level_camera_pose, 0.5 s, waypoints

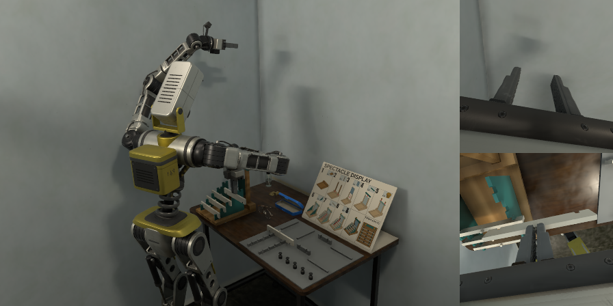R -26 847 1830, 0 100 0, 56 0 -83, 5. L 1 169 2029, 82 17 55, 55 0 -83, 48. Base. Camera 1018, -2 33 94, 100 6 0
R493712708500600500556500417005 L500542757582517555555500417048 B500500500

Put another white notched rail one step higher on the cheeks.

R484711734500600500556500417000
